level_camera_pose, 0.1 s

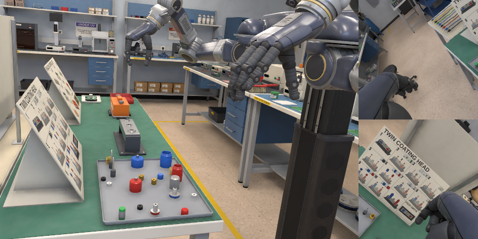R -137 110 1133, 1 100 1, -92 1 -39, 27, tips 15 15 125, 15 71 126, 7 43 74, -10 40 66, -21 39 60. L 155 88 552, 0 100 0, 96 0 27, 96, tips 15 12 123, 21 -106 124, 4 -106 125, -13 -107 122, -28 -104 102. Base. Camera 1314, 2 26 97, 100 -8 0
R466527533501600501408501461027t500500500i500500500m500500500r500500500l500500500 L539522388500600500596500527096t500500500i500500500m500500500r500500500l500500500 B500500500

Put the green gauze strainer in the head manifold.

R467532521500600500410500456018t500510500i500497500
